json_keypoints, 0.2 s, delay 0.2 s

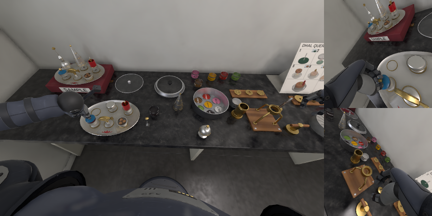R 516 -591 174, 0 0 -100, 82 58 0, 26, tips 15 26 125, 24 68 125, 6 67 126, -10 40 66, -21 39 59. L 390 429 90, -2 -2 -100, -48 -88 3, 5, tips 14 -35 125, 24 -57 125, 6 -54 126, -10 -42 57, -22 -41 52. Base. Head 8 54. Camera 123 10 603, 58 8 -81, 14 -99 0
{"right": {"points": [516.4, -591.3, 293.9, 497.4, -604.7, 173.9, 535.4, -578.0, 173.9], "thumb": [15.4, 26.0, 124.8], "index": [24.2, 67.6, 125.2], "middle": [6.1, 67.3, 125.7], "ring": [-10.0, 40.3, 66.1], "little": [-21.2, 39.4, 59.2]}, "left": {"points": [392.9, 431.6, 210.2, 384.4, 417.5, 90.7, 396.6, 439.8, 89.9], "thumb": [14.4, -34.7, 124.5], "index": [23.6, -56.5, 125.4], "middle": [5.9, -53.8, 125.7], "ring": [-10.4, -42.3, 57.3], "little": [-21.6, -41.0, 52.5]}, "base": [0.0, 0.0, 0.000], "head": [0.141, 0.941]}

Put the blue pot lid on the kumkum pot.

{"right": {"points": [516.4, -591.5, 293.8, 497.4, -604.9, 173.8, 535.4, -578.1, 173.7], "thumb": [15.4, 25.2, 124.8], "ring": [-10.1, 40.6, 66.1], "little": [-20.9, 39.3, 59.1]}, "left": {"points": [393.7, 434.5, 198.6, 385.2, 421.1, 79.2, 394.8, 438.7, 78.2], "thumb": [15.0, -42.4, 122.5], "index": [22.6, -51.9, 123.8], "middle": [5.9, -51.2, 124.6], "ring": [-10.5, -42.6, 56.9], "little": [-21.2, -41.0, 52.5]}}
